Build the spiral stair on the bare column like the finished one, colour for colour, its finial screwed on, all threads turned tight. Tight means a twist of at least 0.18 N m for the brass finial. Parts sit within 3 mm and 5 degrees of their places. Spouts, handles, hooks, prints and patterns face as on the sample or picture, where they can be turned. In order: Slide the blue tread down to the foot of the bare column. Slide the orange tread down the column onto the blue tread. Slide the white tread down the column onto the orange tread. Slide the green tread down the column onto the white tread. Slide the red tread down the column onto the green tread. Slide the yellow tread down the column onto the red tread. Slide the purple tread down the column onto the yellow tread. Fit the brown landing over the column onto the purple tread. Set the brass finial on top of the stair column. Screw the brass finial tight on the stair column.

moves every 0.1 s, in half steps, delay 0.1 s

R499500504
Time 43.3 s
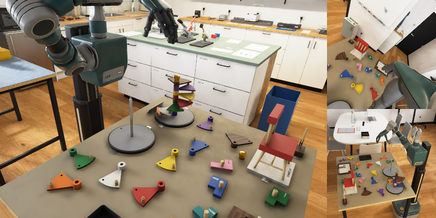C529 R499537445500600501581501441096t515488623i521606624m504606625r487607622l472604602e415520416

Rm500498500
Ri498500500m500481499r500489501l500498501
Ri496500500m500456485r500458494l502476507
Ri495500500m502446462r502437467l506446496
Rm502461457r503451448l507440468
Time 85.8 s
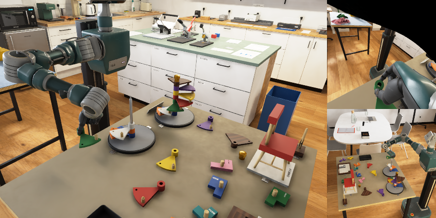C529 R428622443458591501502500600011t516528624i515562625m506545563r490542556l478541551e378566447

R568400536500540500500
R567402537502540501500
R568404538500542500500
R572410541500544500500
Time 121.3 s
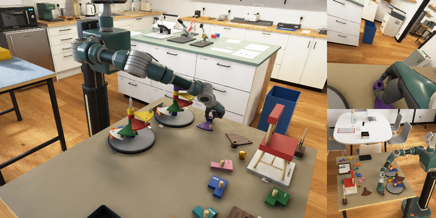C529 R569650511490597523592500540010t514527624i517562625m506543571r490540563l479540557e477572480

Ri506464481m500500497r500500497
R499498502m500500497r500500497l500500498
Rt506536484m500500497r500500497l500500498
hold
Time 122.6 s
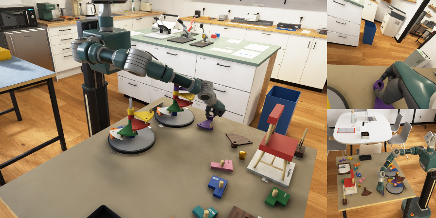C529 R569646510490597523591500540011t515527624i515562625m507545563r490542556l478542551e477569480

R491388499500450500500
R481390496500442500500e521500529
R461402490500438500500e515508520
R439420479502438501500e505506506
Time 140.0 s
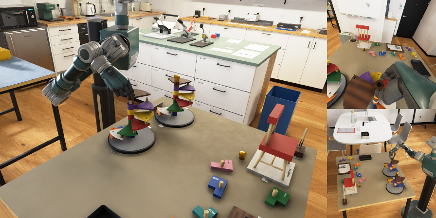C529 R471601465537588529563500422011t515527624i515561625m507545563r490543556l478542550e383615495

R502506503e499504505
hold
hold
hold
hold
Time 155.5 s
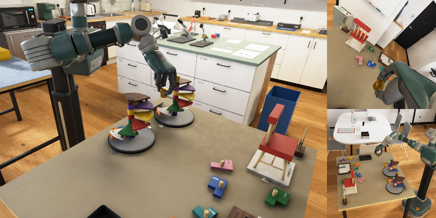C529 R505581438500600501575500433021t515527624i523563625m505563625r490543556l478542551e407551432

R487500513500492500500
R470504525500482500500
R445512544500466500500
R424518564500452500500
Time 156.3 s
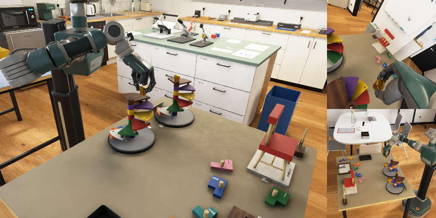C529 R480589458501600500598499482021t515527624i523563625m505563625r490543556l478542551e384566428

R438524556500456500500
R460514535501472502500
R481508518
R493502509501496502500
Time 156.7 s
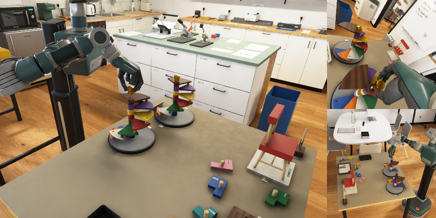C529 R471593466500600500600500504021t515527624i523563625m505563625r490543556l478542551e377572429

hold
Rt501526491m501489496
hold
R498500504
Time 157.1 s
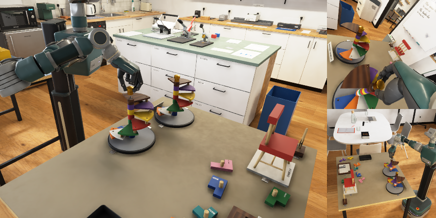C529 R471593466500600500600500504021t514527624i523563625m506563625r490543556l478542551e377572429

R498502504
R498506504
R499508503
R499508503
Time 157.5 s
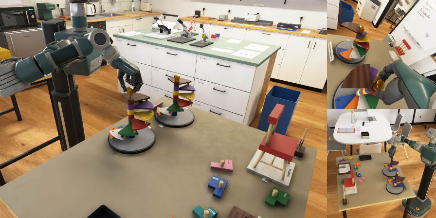C529 R471594466500600500600500504021t514527624i524563625m507563625r490543556l478542551e377572429

R499508503
R498506504
R498504504t504526491
hold
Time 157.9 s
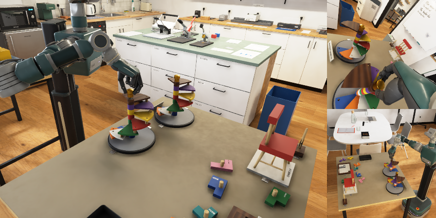C529 R471596466500600500600500504021t514527624i524563625m507563625r490543556l478542551e376572429

hold
hold
R499504503
R499510503
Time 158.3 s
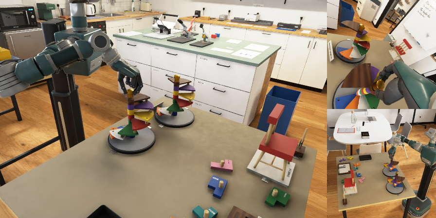C529 R471596466500600500600500504021t514527624i524563625m507563625r490543556l478542551e376573429

hold
R498502504500504500500
R498502504500526500500
R497502502500552500500
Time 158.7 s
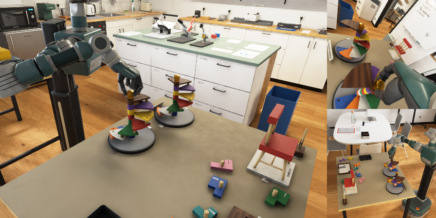C529 R471597466500600500600500497021t514527624i524563625m507563625r490543556l478542551e376573429

R497502502500580500500
R497502502501600502500
R498502504501614502500e590432498
R498502504498618501500
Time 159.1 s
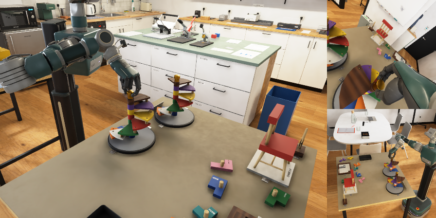C529 R471597465500600501578501437021t514527624i524563625m507563625r490543556l478542551e388564428

R497500502498620501500
R498502504499618503500t505526491m499488494e608420529
R498502504499618503500e592406541
R498500504498620501500e577410547
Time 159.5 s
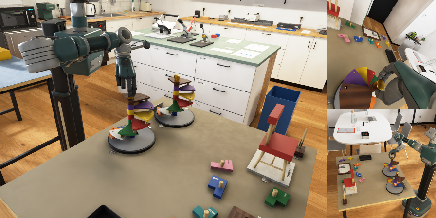C529 R470597465500600501506501400021t514527624i524563625m506563625r490543556l478542551e410547434

R497500502498620501500e563428547
R497500502500620500500e550448540
R497500502500620500500e539468530
R497500502500620500500
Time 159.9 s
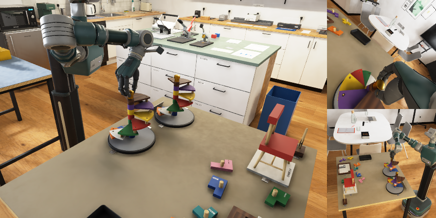C529 R470597465500600500430500429021t514527624i524563625m506563624r490543556l478542551e420535442

R499500503501618502500e516500507
R498500501501618502500
R498500501500618500500e487510489
R498502501502618499500
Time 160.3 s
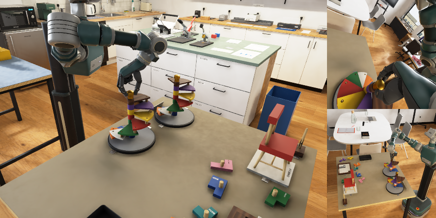C529 R470597466499600500400499505021t514527624i524563625m506563624r490543556l478542551e422536442

R499500503502618499500e456548461
R498500501500618500500e439566452
R498502501500620500500e427574452
R498502501500620500500e414574458
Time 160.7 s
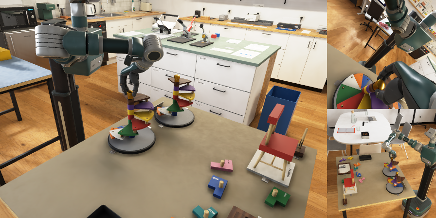C529 R470597466499600500436499577021t514527624i524563625m506563625r490543556l478542551e411546434

R498500501501618497500
R498500501499618498500
R497500502499618498500t506526491m499488495e399576483
R497500499502616499500
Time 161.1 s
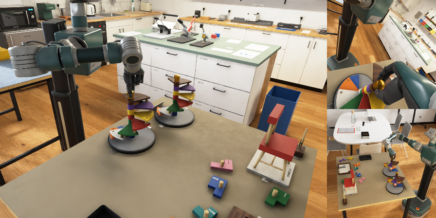C529 R471597466499600500514500599021t514527624i524563625m506563625r490543556l478542551e392560429

R497500499501600497500
R497500502499578498500
R497500502499546498500
hold
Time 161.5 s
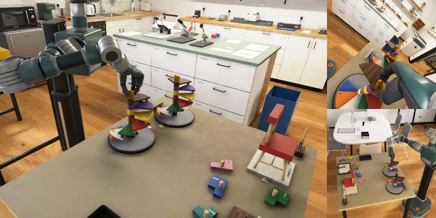C529 R471597466500600501565499576021t515527624i523563625m505563625r490543556l478542551e380570429

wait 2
Rt503514496i499490497m500494498
R497498502t500501500i500499500m500499500
Rt500499500i500501500m500501500
Rt500499500i499501500m500501500
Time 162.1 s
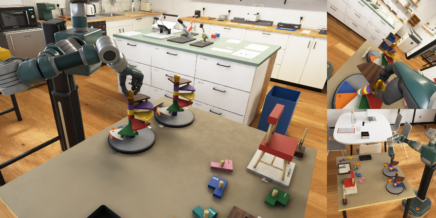C529 R471597466500600501566499575023t515526624i524565626m505564625r490543556l478542551e380570429

Rt500498500i500501500m500502500
R497500502500496500500t500497500i500502500m500502500
R497500502500474500500t500493500i500508500m500508500r500499502l500499501
R498500504498446501500i500510499m501510499r500498506l501498505
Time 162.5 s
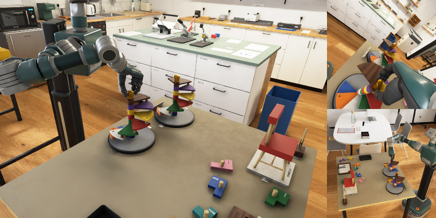C529 R470597466500600501564499577029t515523624i524568626m505567625r490543556l478542551e381569429

R499498503497414499500t500497500i500506499r500499504l500499504
R502498503499394498500i500501500m501502500r501497504l501498504e581438503
R501498502500382500500r500498504l501498503
R499498503500380500500l501499503
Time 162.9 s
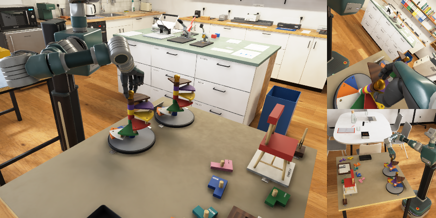C529 R470597466500600500507500600041t515519624i524575625m506576625r490540561l478539556e396558429

R498500504500380500500r500500502
R498498504500380500500r500500502l500500501
R498498504498380501500l500500501e581472526
R499498503497380499500l500500501e568458532
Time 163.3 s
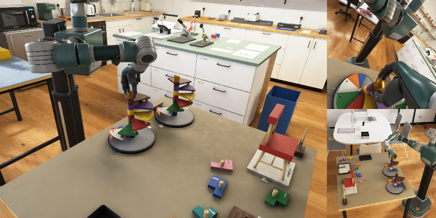C529 R470597466500600501429499570041t515519624i524574625m507575625r490540565l479539558e415551434

R499500503497380499500r500501501e551426542
R498498504500380500500e535416547
R497496502498380501500e518430538
R497498502498380501500e503460521
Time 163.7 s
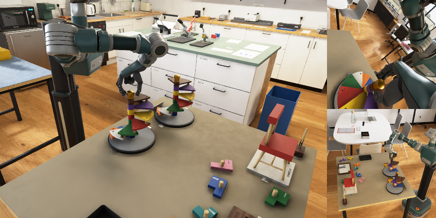C529 R470597466500600501400500493041t515519624i524574625m507575625r490540566l478539559e422536442

R498500501500380500500
R498500501500380500500e476498491
R499498503500382500500
R499498505500382500500
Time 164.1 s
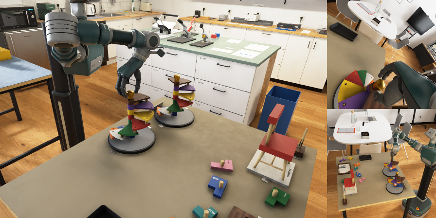C529 R470597465500600500440500420041t515519624i524574625m507575625r490540566l478539559e418535441

R498500504500380500500e430534465
R497498502499380498500
R498498504499380498500
R499498503500382500500
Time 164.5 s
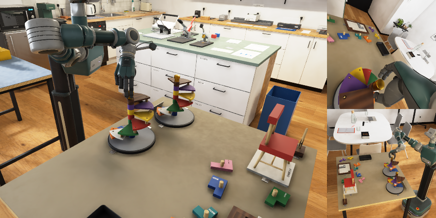C529 R470597466500600501520501402040t515519624i524574625m507575625r490540566l478539559e402544433

R499500503498384501500
R499500503499386498500
R498500504499386498500
R498498501500390500500
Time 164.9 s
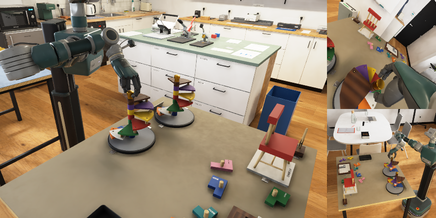C529 R470597466500600500586500449040t515519624i524574625m507575625r490540566l478539559e382566429

R498498501500402500500
R501498502502420499500
R499500503501448497500
hold
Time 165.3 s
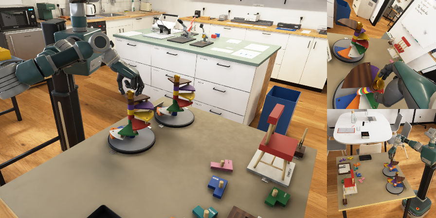C529 R470597466500600500599500510040t515519624i524574625m507575625r490540566l478539559e375575429

hold
hold
Rt500503500i500496500m500497500
Rt500504500i500495500m500496500
Rt500504500i500495500m500495500
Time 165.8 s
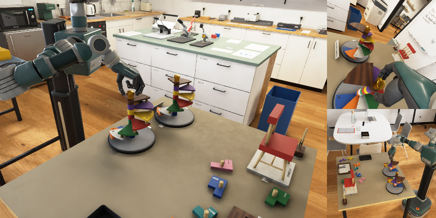C529 R470597466501600500599499515037t515520624i524572625m507573625r490540566l478539559e375575429

Rt500504500i500495500m500496500
R499498503i500495500m500496500
Rt500503500i500495500m500496500
Rt500503500i500499500m500496500
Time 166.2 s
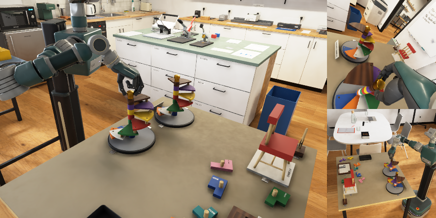C529 R470597466501600500599499515026t515525624i524566626m507567625r490540566l478539559e375575429

Rt500504500m500496500
Rt500501500i500498499m500499500
Rt501511497i499492498m500495498r500500498l501501499
Rt502518495i498488497m499491497r500500497l501500497
Rt502518494m499491496r500500497l501500497
R497498502500506500500t502519494i498488496m499490496r500500497l501500497
R497500502500530500500t502520494r500500497
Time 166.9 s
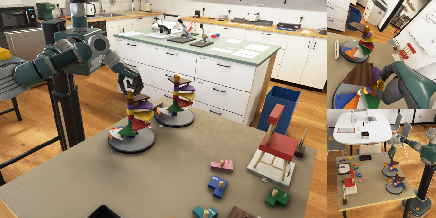C529 R470597466501600500599499515022t515528624i523564625m506565625r490540563l479539556e375575429

R497500502501558502500t502520494i499487496r500500497l500500498
R497500502499584503500t502523493i498486496m500489496r500500497l500500498
R498500501498600501500t503526491i498484495m500487495l500500498
R498500501498612501500r500501497l500501498
